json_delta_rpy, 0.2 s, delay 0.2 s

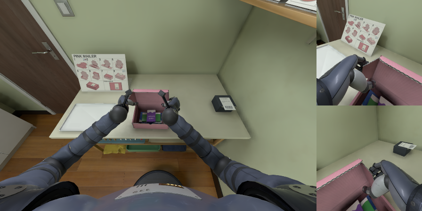R 546 -51 941, 59 41 -70, 56 -83 -1, 37, tips 15 22 124, 21 77 125, 4 71 126, -12 69 121, -28 70 109. L 557 153 943, 55 -46 -69, -65 -76 -1, 39, tips 15 -22 124, 21 -77 124, 4 -74 124, -12 -73 121, -28 -72 110. Base. Head 0 52. Camera 125 0 1449, 62 0 -79, 0 -100 0

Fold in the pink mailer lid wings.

{"right": {"position": {"x": -3.6, "y": 1.7, "z": 0.1}, "rotation": {"roll": -0.1, "pitch": 0.1, "yaw": 8.2}, "grip": 0.54, "thumb": {"thumb_x": -0.2, "thumb_y": -5.5, "thumb_z": -0.1}, "index": {"index_x": 0.3, "index_y": 4.4, "index_z": 0.2}, "middle": {"middle_x": -0.1, "middle_y": 8.0, "middle_z": -0.7}, "ring": {"ring_x": 0.0, "ring_y": 6.2, "ring_z": 0.0}, "little": {"little_x": 0.0, "little_y": 6.0, "little_z": 0.0}}, "left": {"position": {"x": -3.3, "y": -1.4, "z": 0.1}, "rotation": {"roll": 0.1, "pitch": 0.1, "yaw": -8.2}, "grip": 0.55, "thumb": {"thumb_x": -0.2, "thumb_y": 5.7, "thumb_z": 0.2}, "index": {"index_x": 0.7, "index_y": -4.1, "index_z": 1.0}, "middle": {"middle_x": 0.2, "middle_y": 0.9, "middle_z": 1.1}, "ring": {"ring_x": -0.2, "ring_y": -7.3, "ring_z": 0.1}, "little": {"little_x": -0.3, "little_y": -6.0, "little_z": 0.0}}}
